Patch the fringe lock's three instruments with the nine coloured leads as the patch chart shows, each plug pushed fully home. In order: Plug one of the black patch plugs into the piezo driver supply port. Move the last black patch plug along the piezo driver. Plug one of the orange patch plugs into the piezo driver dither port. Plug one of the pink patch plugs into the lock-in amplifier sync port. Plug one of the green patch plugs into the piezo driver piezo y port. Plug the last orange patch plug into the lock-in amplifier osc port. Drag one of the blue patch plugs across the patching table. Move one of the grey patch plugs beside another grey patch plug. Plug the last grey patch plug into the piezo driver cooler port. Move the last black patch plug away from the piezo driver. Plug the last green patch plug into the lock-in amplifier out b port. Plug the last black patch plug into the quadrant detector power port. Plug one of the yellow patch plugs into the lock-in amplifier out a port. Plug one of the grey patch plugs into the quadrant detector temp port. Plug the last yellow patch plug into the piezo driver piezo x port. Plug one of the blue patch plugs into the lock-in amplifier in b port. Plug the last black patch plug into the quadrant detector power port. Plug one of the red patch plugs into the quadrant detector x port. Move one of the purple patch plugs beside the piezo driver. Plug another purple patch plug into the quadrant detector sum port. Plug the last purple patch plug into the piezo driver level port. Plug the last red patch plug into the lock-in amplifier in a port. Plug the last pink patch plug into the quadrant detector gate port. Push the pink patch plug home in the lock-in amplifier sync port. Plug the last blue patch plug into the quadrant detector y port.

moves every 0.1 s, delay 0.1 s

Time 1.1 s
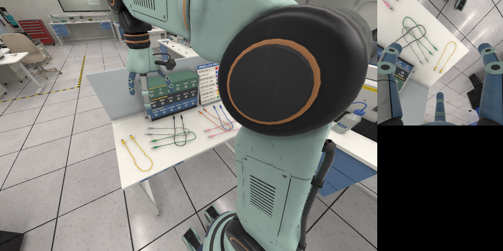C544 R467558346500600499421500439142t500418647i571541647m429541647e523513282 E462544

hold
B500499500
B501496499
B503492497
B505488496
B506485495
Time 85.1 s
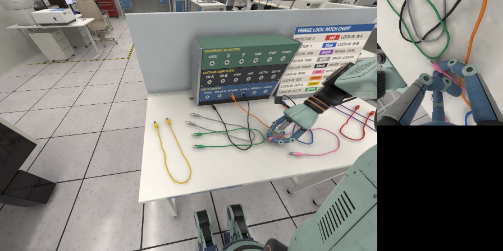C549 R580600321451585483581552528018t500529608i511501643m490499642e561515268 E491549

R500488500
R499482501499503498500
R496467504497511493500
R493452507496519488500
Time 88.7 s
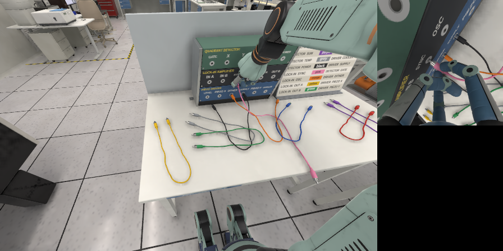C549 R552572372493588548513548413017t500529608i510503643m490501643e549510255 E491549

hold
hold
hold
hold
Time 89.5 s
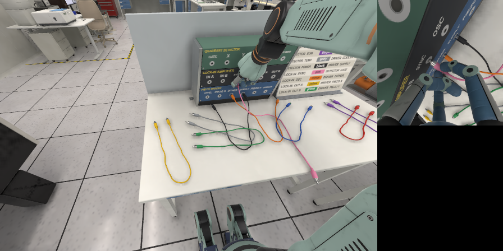C549 R552572372493588548513548413017t500529608i510503643m490501643e549510255 E491549

R500500502
hold
hold
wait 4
R500497502
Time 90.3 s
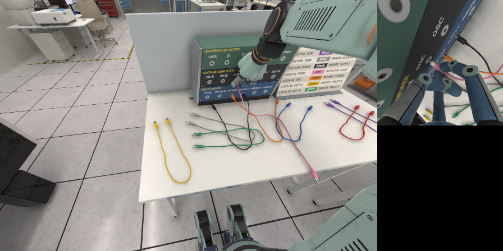C549 R552572372493588548513548413017t500529608i510502643m490501643e549510256 E491549

R500495501
R500496501
hold
hold
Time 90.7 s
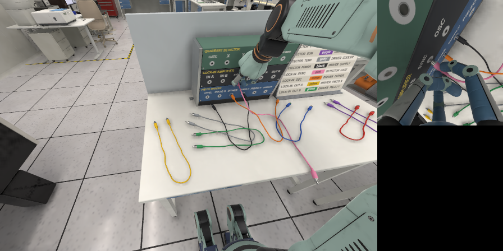C549 R552571372493588548513548413017t500529608i510502643m490501643e549510255 E491549

R501498502
R502497502
R501498505
R500499508
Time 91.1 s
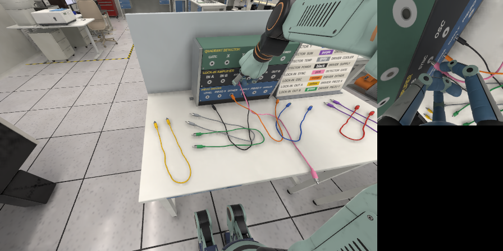C549 R552570372493588547513548413017t500529608i510502643m490502643e549510256 E491549

R499500509
R499500509
R499500509
R499501508
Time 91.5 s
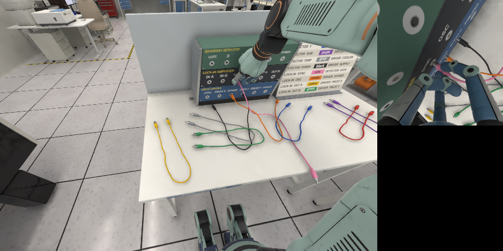C549 R552570375493588547513548413018t500529608i510504643m490505643e549511258 E491549

hold
R498501505
hold
hold
R498500503
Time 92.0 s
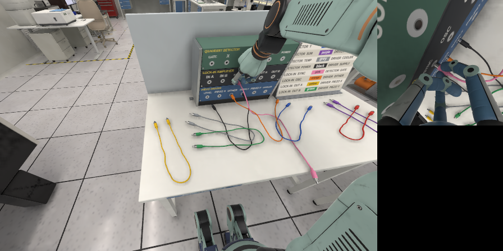C549 R552570375493588547513548413018t500529608i511504643m491506643e549511259 E491549

R498500501
R498500504
R498500507
R498500508
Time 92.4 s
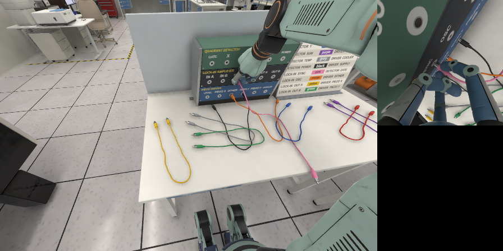C549 R552570375493588547512548413018t500529608i511503643m491505643e549511259 E491549

R498500507
R498501506
R498501506
hold
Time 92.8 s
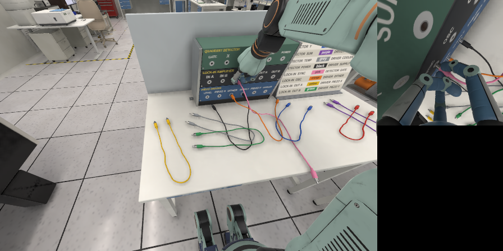C549 R552570376493588547512548413018t500529608i511504643m491505643e549511260 E491549

hold
hold
hold
hold
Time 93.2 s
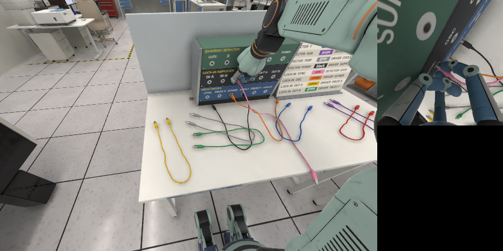C549 R551570376493588548512548413018t500529608i511503643m491504643e550511260 E491549

R499500503500500500500i489496493m509495494
Ri508504499m492504499
R499501503
Ri508504499m492505499
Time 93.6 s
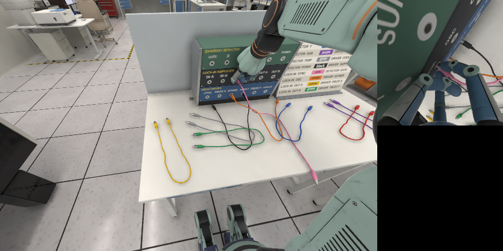C549 R551569377493588548512548413020t500529608i512504642m489505642e550511260 E491549

Ri507505501m493505501
Ri502502501m498502501
Ri500501501
Ri498499501m502499501
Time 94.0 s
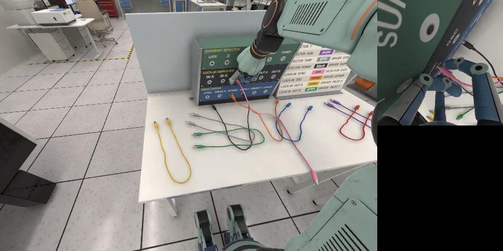C549 R551570377493588548512548413032t500530608i519509643m482510642e550511260 E491549

hold
hold
R501491494
R502481486
R503475475i499500501m501500501
